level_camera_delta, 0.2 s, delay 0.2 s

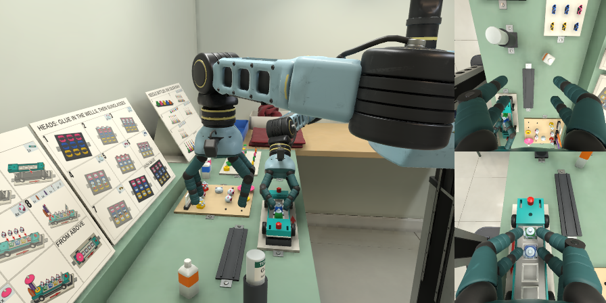R 132 380 802, -9 78 -62, -99 -1 14, 18, tips 19 -18 131, 19 17 130, -19 19 131, -19 -20 131. L -16 249 566, 0 100 0, -99 0 14, 69, tips 19 43 131, 19 -43 131, -19 -43 131, -19 43 131. Base. Camera 450, 0 28 96, 100 1 0

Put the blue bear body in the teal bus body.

R500500500500500500502t500499500i500501500m500499500r500502499 L500500500500500500501i500500500m500500500r500500500 B500500500
